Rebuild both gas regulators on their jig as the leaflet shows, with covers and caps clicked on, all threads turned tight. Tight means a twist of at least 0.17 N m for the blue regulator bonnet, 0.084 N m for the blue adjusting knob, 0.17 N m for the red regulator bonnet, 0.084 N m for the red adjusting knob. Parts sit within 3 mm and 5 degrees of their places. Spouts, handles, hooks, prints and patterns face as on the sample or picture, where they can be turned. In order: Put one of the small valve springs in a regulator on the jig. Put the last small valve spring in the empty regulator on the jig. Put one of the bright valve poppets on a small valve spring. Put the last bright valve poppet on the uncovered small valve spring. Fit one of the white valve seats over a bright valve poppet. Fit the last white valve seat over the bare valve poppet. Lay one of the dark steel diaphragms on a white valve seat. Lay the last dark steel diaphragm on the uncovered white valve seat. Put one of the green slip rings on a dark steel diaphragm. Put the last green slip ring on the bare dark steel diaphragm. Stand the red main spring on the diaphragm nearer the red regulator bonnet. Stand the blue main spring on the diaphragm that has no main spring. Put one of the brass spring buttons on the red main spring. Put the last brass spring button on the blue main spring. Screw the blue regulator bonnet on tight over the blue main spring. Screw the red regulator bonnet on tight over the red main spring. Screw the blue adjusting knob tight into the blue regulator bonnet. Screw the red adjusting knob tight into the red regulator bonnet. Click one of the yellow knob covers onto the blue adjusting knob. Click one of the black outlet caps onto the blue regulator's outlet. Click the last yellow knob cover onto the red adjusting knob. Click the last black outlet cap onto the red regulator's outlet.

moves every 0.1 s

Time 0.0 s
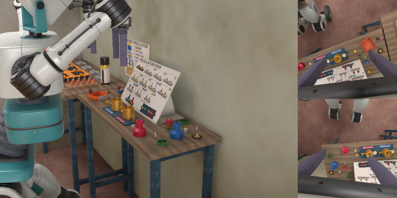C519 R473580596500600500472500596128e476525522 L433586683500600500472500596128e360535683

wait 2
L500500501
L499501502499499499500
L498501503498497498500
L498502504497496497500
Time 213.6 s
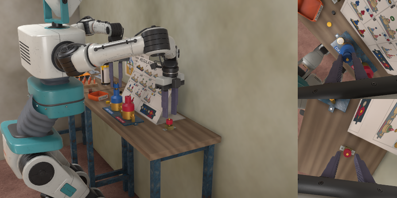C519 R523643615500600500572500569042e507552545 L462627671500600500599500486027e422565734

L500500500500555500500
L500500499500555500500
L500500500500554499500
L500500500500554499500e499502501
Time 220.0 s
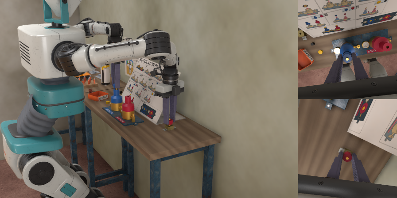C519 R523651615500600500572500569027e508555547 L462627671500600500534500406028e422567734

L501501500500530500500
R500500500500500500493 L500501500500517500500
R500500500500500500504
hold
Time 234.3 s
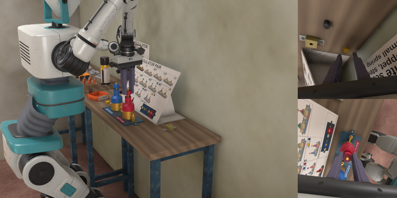C519 R478627642499600500421500438027e480511585 L487651733550581470552500586033e380582749

R501500500499516500500
R501500500500505499500
hold
hold
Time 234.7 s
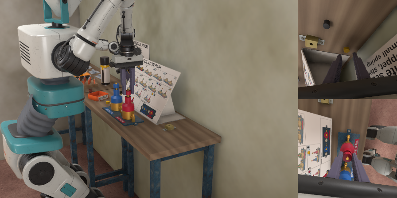C519 R478627642500600500410500457027e478510586 L487651733550581470552500586033e380582749

R501500500500501500511
R501500500500502500500
R501500500500502499500
R501500500500497500500
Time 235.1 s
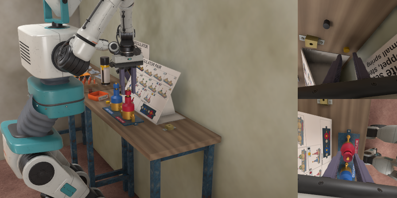C519 R478627642500600500409500459038e477509586 L487651733550581470552500586033e380582749

R500500499500477500500
R500500500500456500500
R499501500500447500500
R500501500500446500500
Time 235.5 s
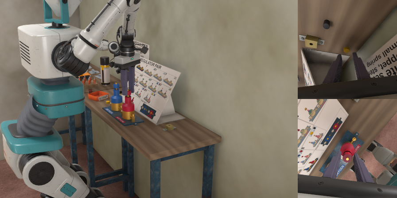C519 R478627642500600500453500412038e485514583 L487651733550581470552500586033e380582749

R500500500500446500500
R500500500500446500500
R500500500500446500500
R500500500500446500500
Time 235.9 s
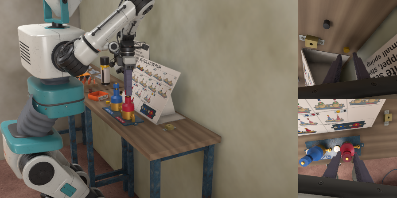C519 R478627642500600500533500406038e493522579 L487651733550581470552500586033e380582749

R500500500500446500500
R500500500500446500500e511514496
R500500500500446500500
R500500500500446500500
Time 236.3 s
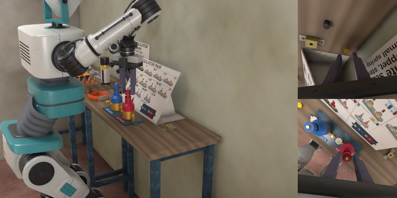C519 R478627642500600500592500461038e499529577 L487651733550581470552500586033e380582749

R500501500500446500500
R500501500500446500500e508513497
R500500500500446500500
R500499500500446500500
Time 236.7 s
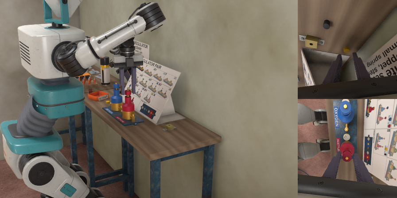C519 R478627642500600500591500542038e503535576 L487651733550581470552500586033e380582749

R500500500500446500500e507512498
R500501500500446500500
R500500500500446500500
R499500500500446500500e504510499
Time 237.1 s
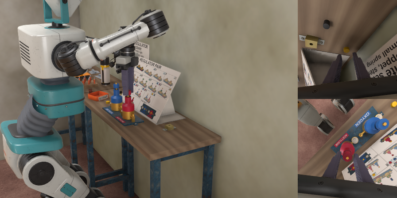C519 R478627642500600501531499595038e506541575 L487651733550581470552500586033e380582749

R500500500500446500500
R500500500499446500500
R500500500499446500500e504509501
R500501500500446500500
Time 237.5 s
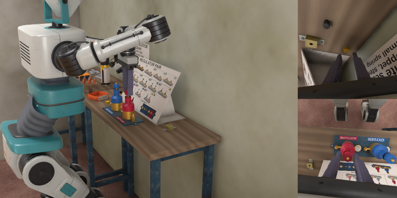C519 R478627642500600500460500592038e508546575 L487651733550581470552500586033e380582749

R500500500500446500500
R500500500500447500484e502507500
R500500500500457500500
R500500500500469500500
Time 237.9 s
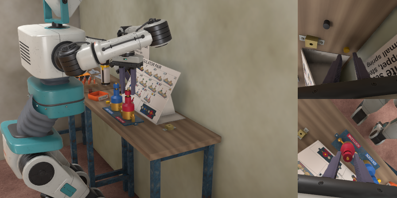C519 R478627642500600500406500534038e509549574 L487651733550581470552500586033e380582749

R500500500500483500500
R500500500500498500500
R501500500500522500500
R501500500500544500500e497491501
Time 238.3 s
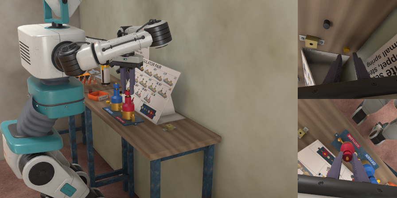C519 R478627642499600500411499546027e509550574 L487651733550581470552500586033e380582749

R501500500500554499493
R501500499500556500500
R501500499500556500500e495488501
R501500500499555500500
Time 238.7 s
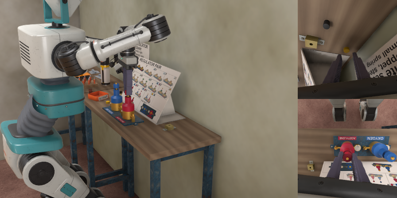C519 R478627642500600500475500597027e508545575 L487651733550581470552500586033e380582749

R501500500500555500500
R501500499500555500500e495488501
R501500499499555500504
R501500499499555500500
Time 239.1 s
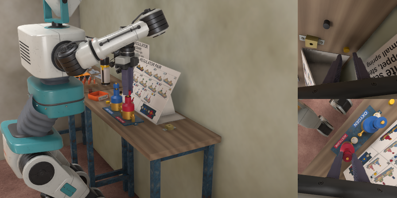C519 R478627642500600501555500584027e506541575 L487651733550581470552500586033e380582749

R501500499499555500500e493487502
R501500499499555500500
R501500499499554500500
R501500499500554500500e492486503
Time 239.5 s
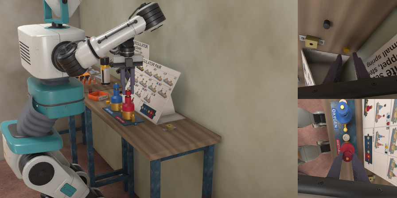C519 R478627642500600500599500516027e503535576 L487651733550581470552500586033e380582749

R501500499500555500500
R501500499499555500500
R501500499500555500500e489484504
R501500499500555500500
